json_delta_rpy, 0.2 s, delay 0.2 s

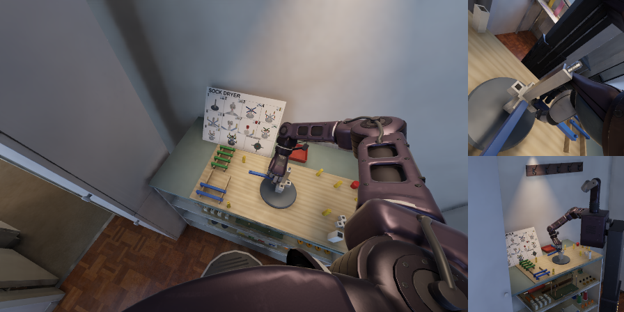R 403 -253 126, 1 7 -100, -87 49 3, 21, tips 12 22 104, 19 56 106, 5 56 105, -9 35 53, -19 34 48. Base. Camera 124 -18 711, 59 -12 -80, -20 -98 0

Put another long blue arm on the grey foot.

{"arm": {"position": {"x": 2.9, "y": 9.1, "z": 11.3}, "rotation": {"roll": 0.0, "pitch": 0.1, "yaw": -7.2}}}
